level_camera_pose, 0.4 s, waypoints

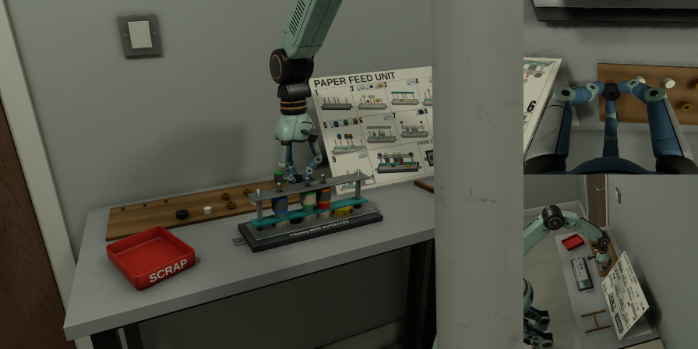R 64 300 816, 2 100 -1, -99 2 17, 22, tips 0 -19 146, 17 10 146, -16 9 146. Base. Camera 357, -2 34 94, 100 7 0
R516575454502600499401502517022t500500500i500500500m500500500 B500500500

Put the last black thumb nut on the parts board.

R516582454501600500401501517007t500511495i483491491m516491491 B501500500
